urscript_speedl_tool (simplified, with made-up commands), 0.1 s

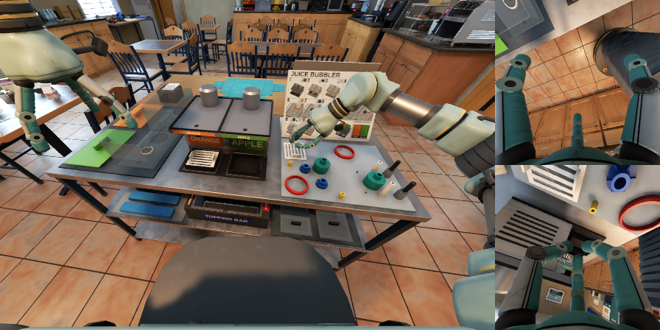R 176 368 478, -55 82 15, -28 -1 -96, 17, tips 0 -17 147, 14 8 146, -14 9 146. L -321 183 297, 0 100 0, 100 0 0, 142, tips 0 82 147, 71 -41 147, -71 -41 147. Base. Camera 504, 0 72 69, 100 0 0

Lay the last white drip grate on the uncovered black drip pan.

right: speedl(in_tool([0.092, -0.094, 0.014, -0.28, -0.01, -0.38]), a=5)
right: rq_move(225)
right: set_thumb([0.000, 0.000, 0.000])
right: set_index([0.000, 0.000, 0.000])
right: set_middle([0.000, 0.000, 0.000])
left: speedl(in_tool([0.000, 0.000, 0.000, 0.00, 0.00, 0.00]), a=5)
left: rq_move(0)
left: set_thumb([0.000, 0.000, 0.000])
left: set_index([0.000, 0.000, 0.000])
left: set_middle([0.000, 0.000, 0.000])
set_base([0.000, 0.000, 0.00])
